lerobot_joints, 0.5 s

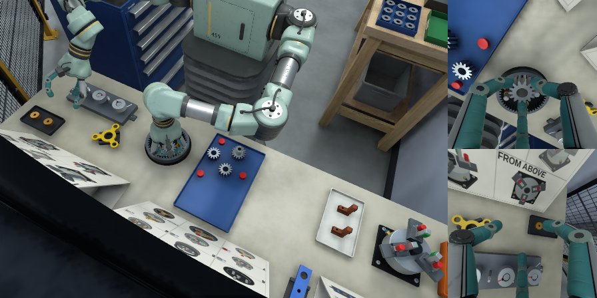R joints 82 67 -77 124 -157 105 -51, 523 -369 161, 56 -18 -81, -27 -96 3, 77, tips 0 -46 146, 40 23 146, -40 23 147. L joints 85 11 -84 88 -134 117 18, 503 -4 96, 0 0 -100, 94 -33 0, 36, tips 0 23 146, 21 -12 145, -27 -16 146. Torso joints 378. Base. Camera 886 322 896, -50 -18 -85, -44 89 7
{"right_j1.pos": 81.8, "right_j2.pos": 66.6, "right_j3.pos": -77.0, "right_j4.pos": 124.1, "right_j5.pos": -157.3, "right_j6.pos": 104.5, "right_j7.pos": -51.5, "right_grip.pos": 54, "right_thumb_x.pos": 0.0, "right_thumb_y.pos": -46.3, "right_thumb_z.pos": 146.4, "right_index_x.pos": 39.8, "right_index_y.pos": 23.2, "right_index_z.pos": 146.1, "right_middle_x.pos": -40.2, "right_middle_y.pos": 23.1, "right_middle_z.pos": 146.5, "left_j1.pos": 85.1, "left_j2.pos": 11.3, "left_j3.pos": -84.0, "left_j4.pos": 88.1, "left_j5.pos": -134.2, "left_j6.pos": 116.6, "left_j7.pos": 17.7, "left_grip.pos": 26, "left_thumb_x.pos": 0.0, "left_thumb_y.pos": 23.4, "left_thumb_z.pos": 145.5, "left_index_x.pos": 20.6, "left_index_y.pos": -12.5, "left_index_z.pos": 145.5, "left_middle_x.pos": -26.8, "left_middle_y.pos": -15.7, "left_middle_z.pos": 146.5, "t1.pos": 378.0, "forward.pos": 0.0, "left.pos": 0.0, "turn_left.pos": 0.0}

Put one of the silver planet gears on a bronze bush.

{"right_j1.pos": 82.1, "right_j2.pos": 66.5, "right_j3.pos": -76.9, "right_j4.pos": 124.1, "right_j5.pos": -157.2, "right_j6.pos": 104.8, "right_j7.pos": -51.6, "right_grip.pos": 54, "right_thumb_x.pos": 0.0, "right_thumb_y.pos": -46.6, "right_thumb_z.pos": 146.1, "right_index_x.pos": 40.2, "right_index_y.pos": 23.3, "right_index_z.pos": 146.2, "right_middle_x.pos": -40.1, "right_middle_y.pos": 23.6, "right_middle_z.pos": 146.7, "left_j1.pos": 84.0, "left_j2.pos": 3.8, "left_j3.pos": -83.2, "left_j4.pos": 82.9, "left_j5.pos": -136.3, "left_j6.pos": 117.0, "left_j7.pos": 19.4, "left_grip.pos": 15, "left_thumb_x.pos": 0.0, "left_thumb_y.pos": 5.6, "left_thumb_z.pos": 137.4, "left_index_x.pos": -1.4, "left_index_y.pos": -1.4, "left_index_z.pos": 134.0, "left_middle_x.pos": -0.2, "left_middle_y.pos": 0.3, "left_middle_z.pos": 133.0, "t1.pos": 375.9, "forward.pos": 0.0, "left.pos": 0.0, "turn_left.pos": 0.0}
